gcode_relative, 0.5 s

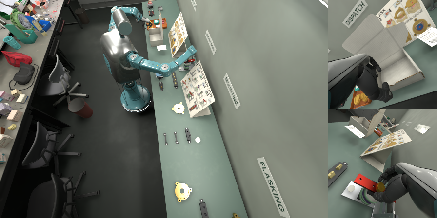R 584 -377 137, -1 0 -100, 58 81 0, 32, tips 15 23 124, 24 70 126, 7 71 125. L 462 238 172, 1 0 -100, -99 17 -1, 24, tips 16 -20 106, 16 -74 107, 6 -43 74. Base. Camera -143 -1184 1168, 20 39 -90, 85 -52 -3

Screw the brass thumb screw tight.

T1 G91 G1 X0.5 Y-0.3 Z-1.4 A0.1 B-0.1 C25.0 S18.0
T1 M100 (thumb) 0.1 4.8 0.0
T1 M100 (index) 0.0 -7.7 0.0
T1 M100 (middle) 0.0 -4.7 0.1
T2 G91 G1 X0.0 Y0.0 Z0.0 A0.0 B0.0 C0.0 S24.1
